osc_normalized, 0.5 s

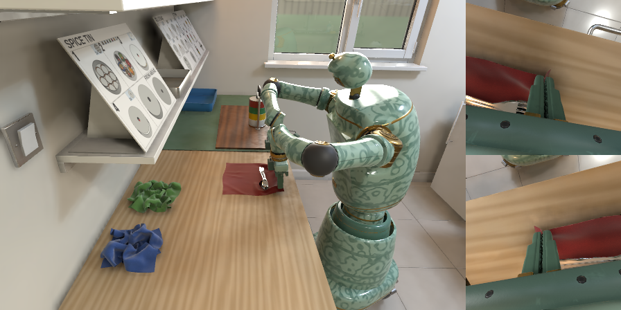R 427 -25 33, -11 0 -99, 0 100 0, 2. L 430 142 32, -11 -1 -99, 0 100 -1, 2. Base. Camera 615 1111 676, 0 -88 -47, -100 -1 2

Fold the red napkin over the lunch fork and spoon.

[0.110, 0.007, 0.121, 0.000, 0.254, -0.001, 1.00, 0.101, -0.004, 0.108, -0.001, 0.249, 0.004, 0.91, 0.000, 0.000, 0.000]
